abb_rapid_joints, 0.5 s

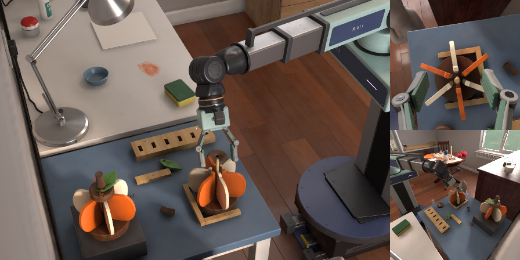R joints -16 94 106 109 31 -82 111, 713 305 147, 7 55 -83, 99 -12 0, 71. Torso joints 615. Base. Camera 1128 1289 1217, -25 -70 -67, -94 34 -1
MoveAbsJ [-15.6,94.4,105.7,108.8,30.9,-81.5,111.5], vmax, fine, tool0;
g_MoveTo 70.9;
Set_torso [614.9];
Set_base [0.0,0.0,0.0];

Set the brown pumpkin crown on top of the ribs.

MoveAbsJ [-5.8,87.7,46.1,49.1,39.1,-64.7,115.1], vmax, fine, tool0;
g_MoveTo 74.2;
Set_base [-0.1,0.0,0.0];
